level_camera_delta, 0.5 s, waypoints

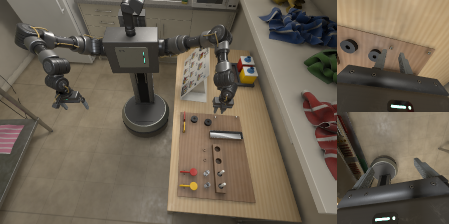R -517 795 544, 0 100 0, -100 0 -3, 110. L 338 868 574, 1 100 0, 100 0 -6, 34. Base. Camera 949, 2 84 55, 100 -2 0

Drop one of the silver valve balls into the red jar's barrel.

R501500500 L495555496499500500500 B500500500
